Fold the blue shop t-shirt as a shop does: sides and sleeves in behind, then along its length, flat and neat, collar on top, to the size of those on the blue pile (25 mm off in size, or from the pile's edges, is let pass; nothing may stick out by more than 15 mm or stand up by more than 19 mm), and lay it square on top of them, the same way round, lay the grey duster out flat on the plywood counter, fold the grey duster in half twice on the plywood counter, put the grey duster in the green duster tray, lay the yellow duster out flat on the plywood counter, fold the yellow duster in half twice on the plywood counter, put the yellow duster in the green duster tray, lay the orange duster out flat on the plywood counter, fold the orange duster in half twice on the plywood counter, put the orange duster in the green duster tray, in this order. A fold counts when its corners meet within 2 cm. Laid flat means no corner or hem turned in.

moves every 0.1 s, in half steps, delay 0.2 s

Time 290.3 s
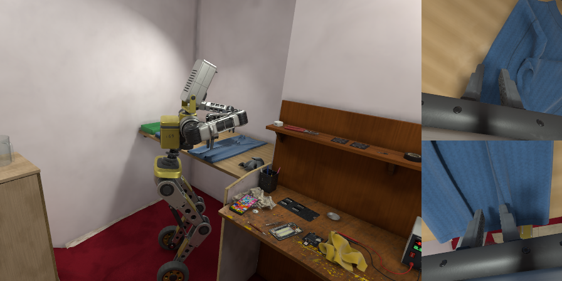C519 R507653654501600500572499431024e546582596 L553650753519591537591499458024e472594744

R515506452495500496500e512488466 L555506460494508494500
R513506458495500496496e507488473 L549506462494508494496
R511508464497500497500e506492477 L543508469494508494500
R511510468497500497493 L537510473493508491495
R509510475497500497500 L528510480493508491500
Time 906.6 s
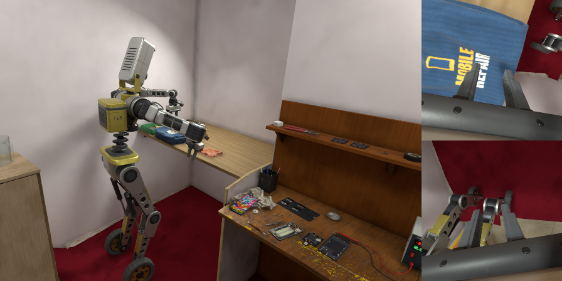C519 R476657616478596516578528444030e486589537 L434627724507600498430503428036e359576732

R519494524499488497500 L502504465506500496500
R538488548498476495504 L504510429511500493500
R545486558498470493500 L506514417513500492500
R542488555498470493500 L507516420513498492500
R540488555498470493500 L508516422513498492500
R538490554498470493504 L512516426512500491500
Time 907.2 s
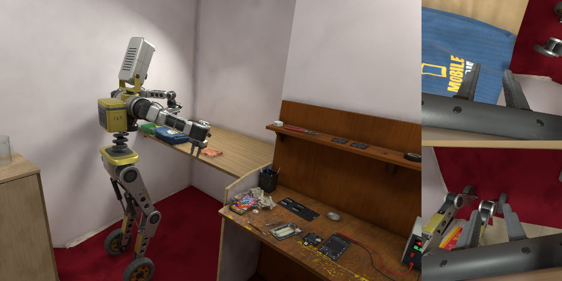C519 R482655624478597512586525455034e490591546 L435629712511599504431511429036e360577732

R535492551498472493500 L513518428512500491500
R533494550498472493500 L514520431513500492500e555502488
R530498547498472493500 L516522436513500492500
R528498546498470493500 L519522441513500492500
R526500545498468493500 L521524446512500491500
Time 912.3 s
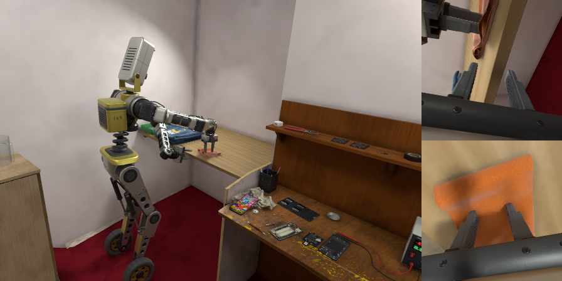C519 R505667673500600500590500543044e485597605 L473667658567526569482597481044e412615676

R494502500499534502500
R494504500500534500500
R494502500500532500500
R494502500500532500500
R491504501500532500500
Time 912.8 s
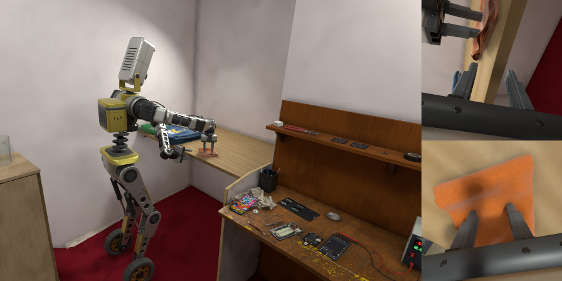C519 R504667673500600500599500514044e485597605 L473667658567526569482597481044e412615676

R491502501500532500500
R492502499500532500500
R492504499500532500500
R492502499500530500500
R494502500499520502500
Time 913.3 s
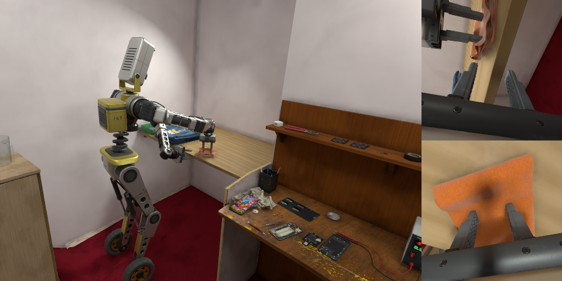C519 R502667673500600500599500484044e485598604 L473667658567526569482597481044e412615676

hold
hold
R496502501500510500500e501498498
R493502502500522500500e501496498
R492502499500528500500
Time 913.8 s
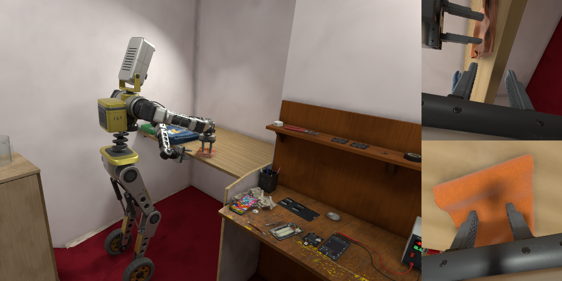C519 R501667673500600500596500471044e485599604 L473667658567526569482597481044e412615676

R490502499500528500500
R489504496500528500500
R487504493500528500500
R486502491500528500500
R487502489500526500500
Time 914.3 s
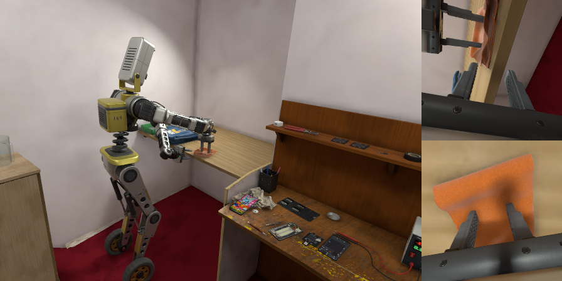C519 R498667672500600500585500448044e486599603 L473667658567526569482597481044e412615676

R486502486500520500500
R484502484500512500500
R483502483499510502500
R481502483499508502500
R483504483500504500500
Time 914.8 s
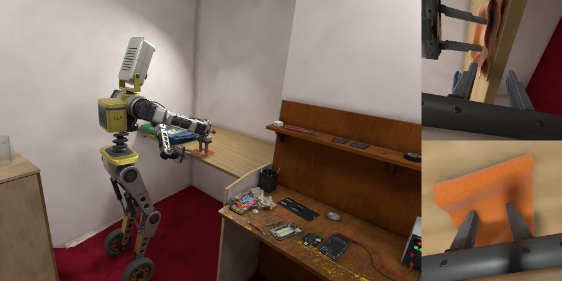C519 R495667669500600500574500433044e487600598 L473667658567526569482597481044e412615676

R484504484
R487502483e507496486
R486502485
R488502485
R489504488
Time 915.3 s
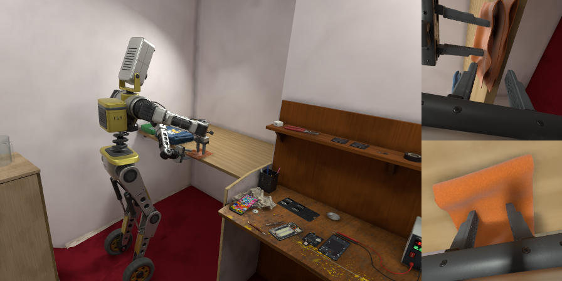C519 R490667664500600500572500431044e489600593 L473667658567526569482597481044e412615676

R494504494
R497502497
hold
hold
hold
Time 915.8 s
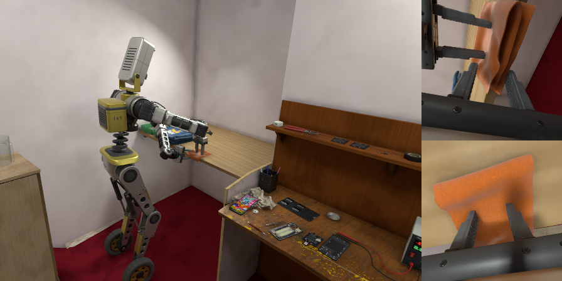C519 R488667663500600500572500431044e489601591 L473667658567526569482597481044e412615676

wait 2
L500504500500500500506
L501508503e492512499
L505508504e491514501
L506504506500500500485e492510504
L502498505e492508506
L499496502500500500481e492508506
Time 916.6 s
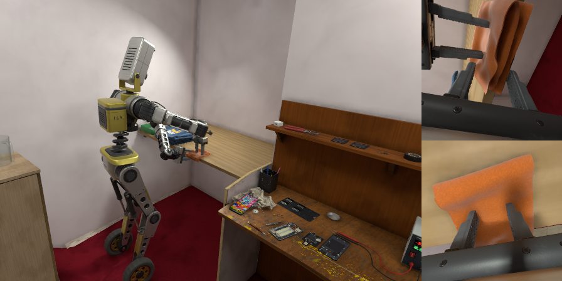C519 R488667663500600500572500431044e489601591 L473668658567526569482597481050e410617676

L498496499e492510504
L501496498500500500490e493510502
L499496497e493508502
Le493508502
hold
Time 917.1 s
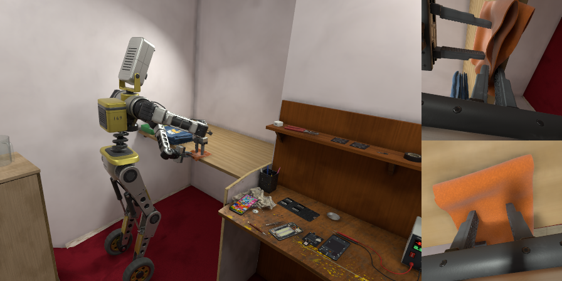C519 R488667663500600500572500431044e489601591 L474667659567526569482597481011e408619677

hold
hold
L500500500500500500495
L498500499500500500495e494508500
L499500497500500500495e494510500
hold
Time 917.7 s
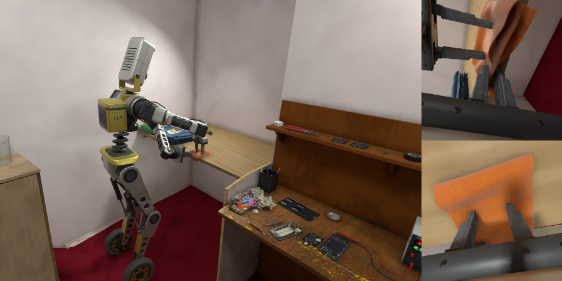C519 R488667663500600500572500431044e489601591 L474667659567526569482597481010e407620678

hold
hold
L503502503500500500490
hold
hold
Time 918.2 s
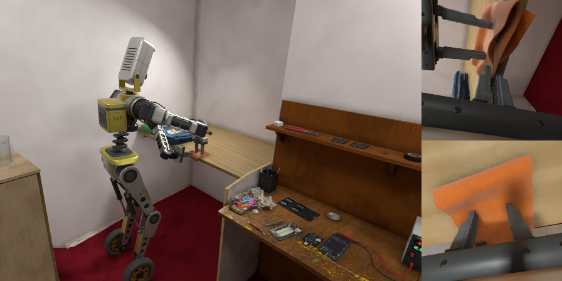C519 R488667662500600500572500431044e489601591 L473667658567525569482597482005e407621678

R508490503
R509476503
R510466501
R511462498
R517456487503490499500
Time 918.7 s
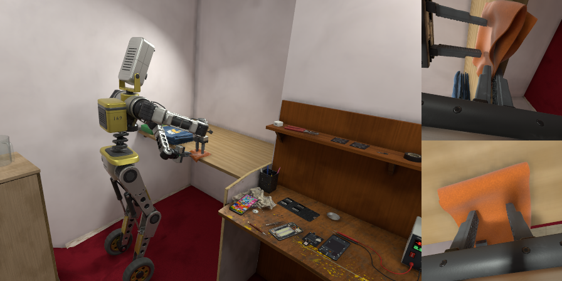C519 R489664663500600500572500431044e490600591 L473666658567525570483597482005e407621678

R523452478503478497500
R533448467503472497500
R539444461505472498500
R541450455505472498500
R539458455505472498500e511470445
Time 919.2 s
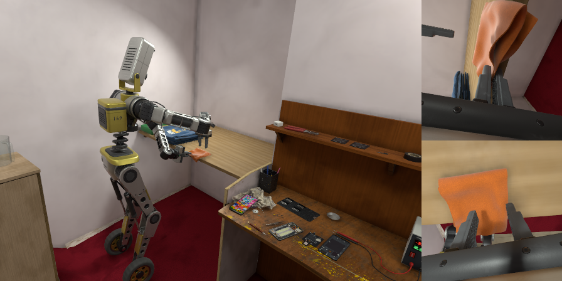C519 R495651657502600503582500443044e493594585 L473666658567525570483597482005e407621677

R532468456505472498500
R526474456507472498500
R519478452507470498500
R513478445506470500500
R504480440506472500500
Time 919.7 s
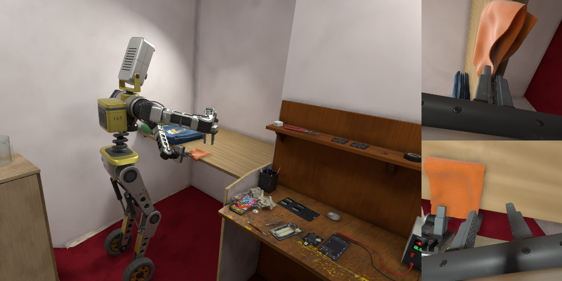C519 R504640644503599510594501467044e495588569 L473666658567525570483597482005e407621677

R499484436507472498500
R494488432507470498500
R491488429506470500500
R487492428506472500500
R484496431506474500500
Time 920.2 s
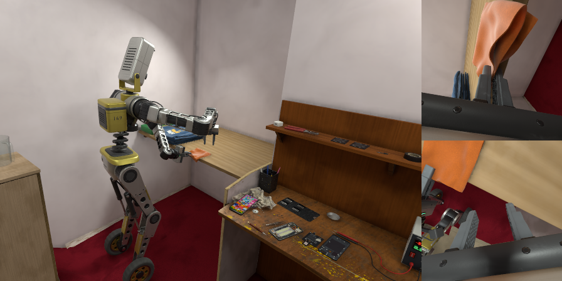C519 R504636627500598517600500495044e492585549 L473666658567525570483597482005e407621677

R490498456504484499500
R499500485500494500500
R500502500
hold
L501502503499500502511
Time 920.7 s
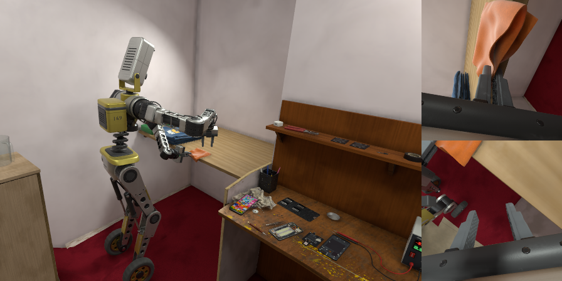C519 R501635615498598521599500511044e485582534 L473666658567525570483597482005e407621677

L499502502
L499500497497500501510e491510501
L496500494e487514500
L495502496500500500510e488514498
L495504496
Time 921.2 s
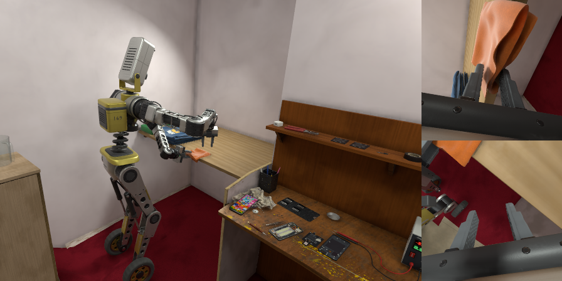C519 R501635615498598520599500510044e485582534 L473667658567526569482596481026e406622678

L497506497500500500509
L500506500
L501506503500500500509
L503506503
L505506504
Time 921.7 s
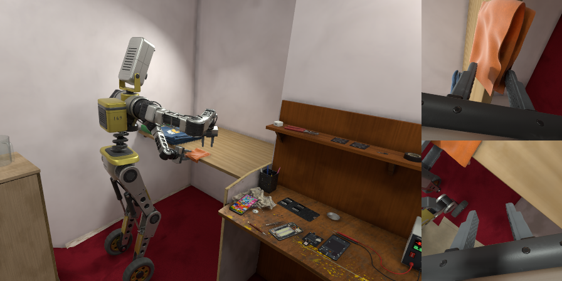C519 R501635615498598520599500510044e485582534 L472668657567526569482597481054e404624677

hold
L501502503
hold
hold
R499506521498510499500
R497512544496522501500
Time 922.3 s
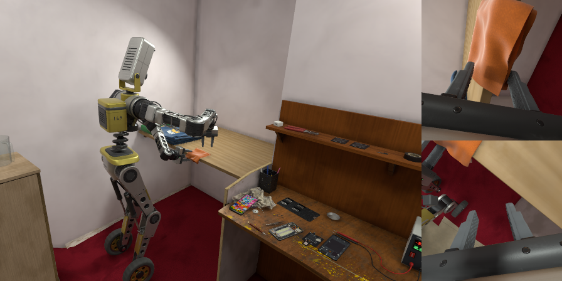C519 R501635615498598520599500510044e485582534 L473669658567526569482597481054e404624677

R496518554494526500500
R496520554494526500500
R491520554494526500500e522510563
R488522557494528500500
R487526561494528500500
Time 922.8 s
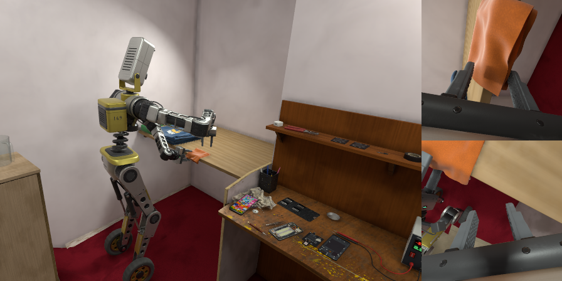C519 R500639627501599516600500490044e490585545 L473669658567526570482597481054e404624677

R484530564492530504500
R482532568492530504500
R480536567490530503500
R477536560490530503500
R478534551493530502500
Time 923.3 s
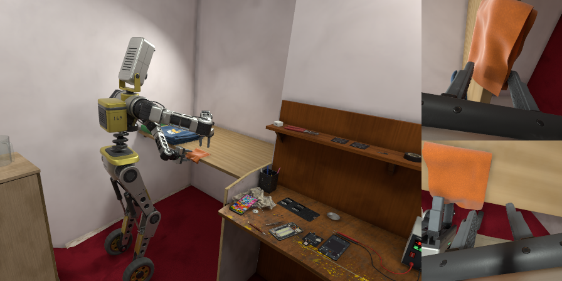C519 R496647645502600508593501463044e495590566 L473669658567526570482597481054e404624677

R476534543496526501500
R477532536497522501500
R478530532499520502500
R479530529499518502500
R484528520497518501500
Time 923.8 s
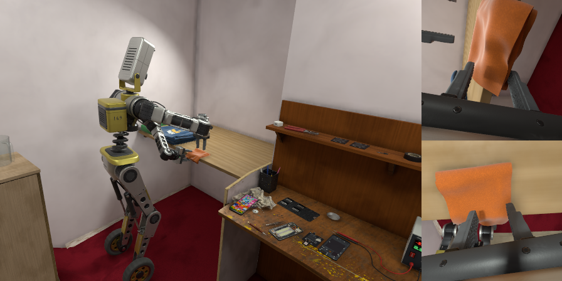C519 R490656657501600501581500441044e493596583 L473669658567526570482597481054e404624677

R489524513497518501500e493508519
R494522506499512502500e497504509
R499522502
R500520500
R500516500
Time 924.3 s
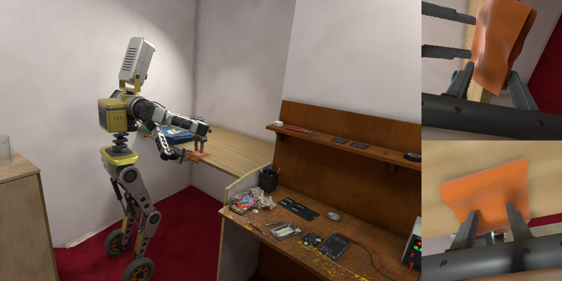C519 R487663661500600500572500430044e490599590 L473669658567526569482596481054e404624677

R500512500
R500510500
R500508500
R500506500
hold
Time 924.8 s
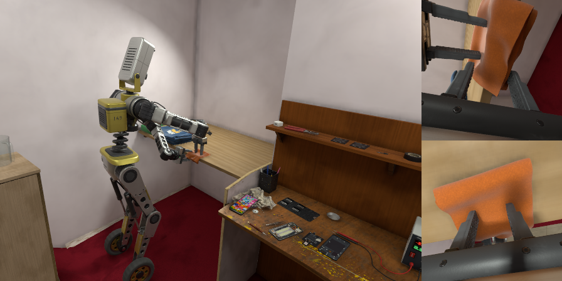C519 R487667661500600500572500431044e490601590 L473669658567526569482597481054e404624677

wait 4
R503502503
R506502506
R507502509
R508502507
R508502507
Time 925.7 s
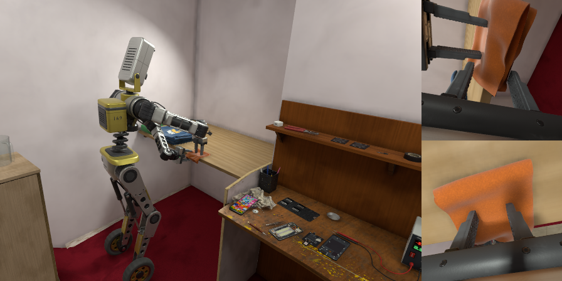C519 R488667662500600500572500431044e489601591 L473669658567526569482597481054e404624677

R506502506
R506502506
R505502504
R505502504
hold
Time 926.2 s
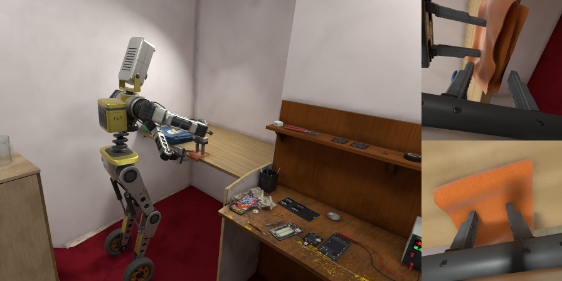C519 R489667664500600500572500431044e489601592 L473669658567526569482597481054e404624677

R503502503
hold
hold
hold
hold
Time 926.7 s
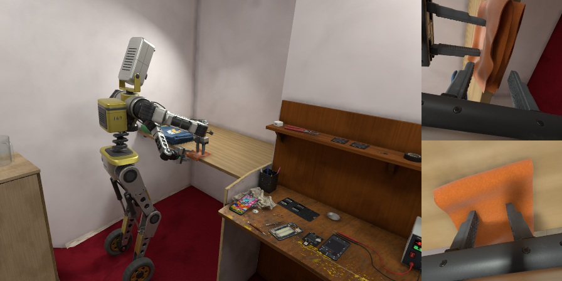C519 R490667664500600500572500431044e489601593 L473669658567526569482597481054e404624677

L503500503
L506500506
L506500506
L505500504500500500497
L502498501
L500496500500500500496
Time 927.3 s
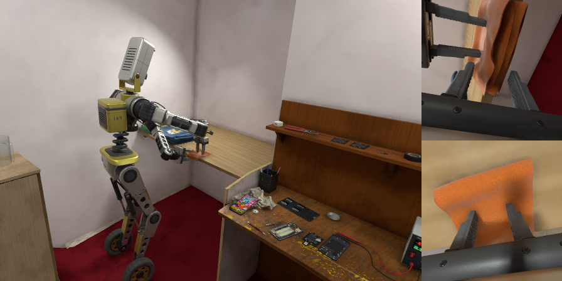C519 R490667664500600500572500431044e489601593 L474669659567526570482597481054e404624677

L500494500
L500494500500500500496
L499494497
L497494497500500500497
L497492497
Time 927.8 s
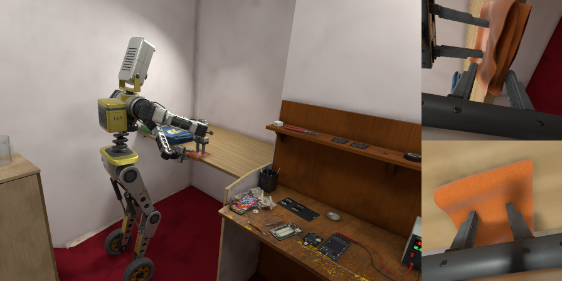C519 R490667664500600500572500431044e489601593 L474668659567526569482597481044e404624678

L497492497500500500496
L497494497
L497494497500500500497
L497494497
L499494497
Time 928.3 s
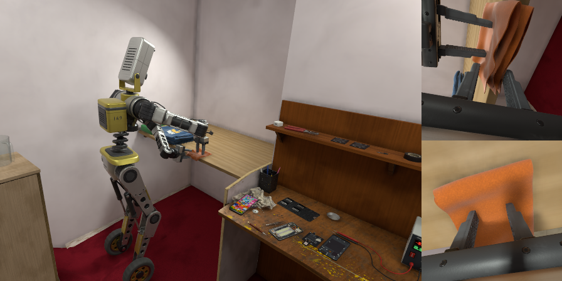C519 R490667664500600500572500431044e489601593 L473666658567526569482597481034e404623678

hold
hold
hold
L497498501
L497496503
L499496504
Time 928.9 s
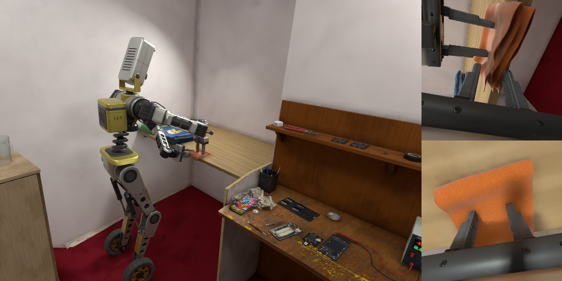C519 R490667664500600500572500431044e489601593 L473665658567526569482597481034e405623679

L499496504
L498498506
L499500508
L500500506
L500498506
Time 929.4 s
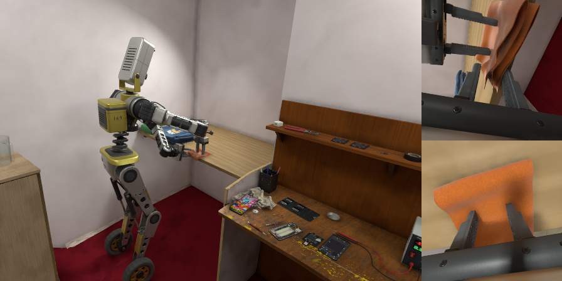C519 R490667664500600500572500431044e489601593 L472664659567526569482596481034e404623680

hold
L501500504
hold
hold
hold
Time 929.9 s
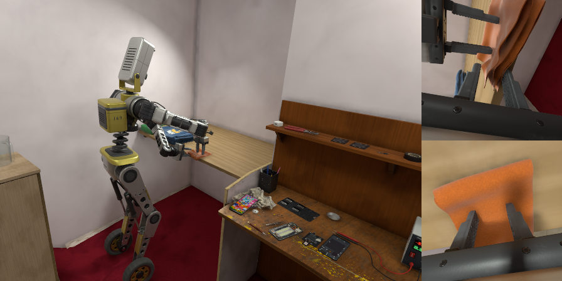C519 R490667664500600500572500431044e489601593 L472663660567526569482597481034e404622681

L501494498
L501490498500500500497
L501488498
L500490500
L500492500
L500496500
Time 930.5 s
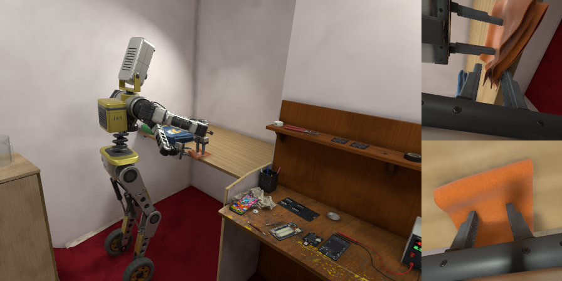C519 R490667664500600500572500431044e489601593 L472661660567526569482597481031e404622682

L502498501
L503498503
L505498504
L505500504
L505500504
